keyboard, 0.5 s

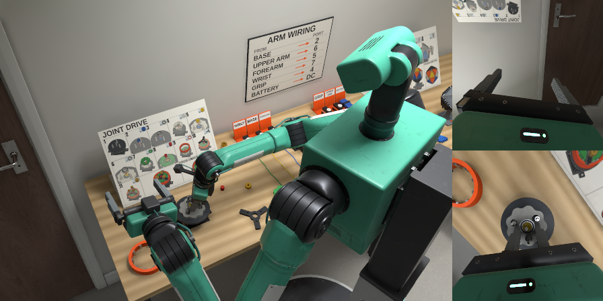R -110 1114 899, -29 96 1, 3 -1 100, 31. L -217 732 628, -54 7 84, -84 -19 -52, 110. Base. Camera 1996, 0 69 72, 100 -1 0

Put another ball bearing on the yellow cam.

R> f2 z11
